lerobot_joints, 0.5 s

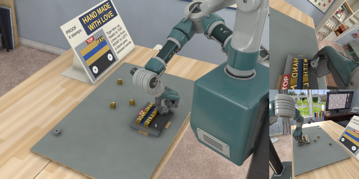R joints 99 22 -120 117 -86 100 13, 378 -104 50, 0 -3 -100, -18 -98 3, 11, tips 13 28 124, 16 65 125, 7 44 71, -9 40 63, -21 39 56. Torso joints 749. Camera -283 707 885, 59 -57 -58, -70 -72 0
{"j1.pos": 99.3, "j2.pos": 21.6, "j3.pos": -119.9, "j4.pos": 117.3, "j5.pos": -85.6, "j6.pos": 100.5, "j7.pos": 13.5, "grip.pos": 12, "thumb_x.pos": 13.1, "thumb_y.pos": 27.8, "thumb_z.pos": 124.0, "index_x.pos": 16.1, "index_y.pos": 65.0, "index_z.pos": 125.3, "middle_x.pos": 6.5, "middle_y.pos": 43.6, "middle_z.pos": 71.0, "ring_x.pos": -9.5, "ring_y.pos": 39.6, "ring_z.pos": 63.0, "little_x.pos": -21.1, "little_y.pos": 39.1, "little_z.pos": 56.4, "t1.pos": 749.2}

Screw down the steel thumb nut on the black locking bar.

{"j1.pos": 107.5, "j2.pos": 24.2, "j3.pos": -133.4, "j4.pos": 139.3, "j5.pos": -125.9, "j6.pos": 90.2, "j7.pos": -23.1, "grip.pos": 15, "thumb_x.pos": 14.3, "thumb_y.pos": 28.3, "thumb_z.pos": 124.0, "index_x.pos": 15.2, "index_y.pos": 65.3, "index_z.pos": 125.3, "middle_x.pos": 6.6, "middle_y.pos": 43.6, "middle_z.pos": 73.1, "ring_x.pos": -9.9, "ring_y.pos": 40.1, "ring_z.pos": 65.0, "little_x.pos": -21.1, "little_y.pos": 39.0, "little_z.pos": 58.5, "t1.pos": 749.2}
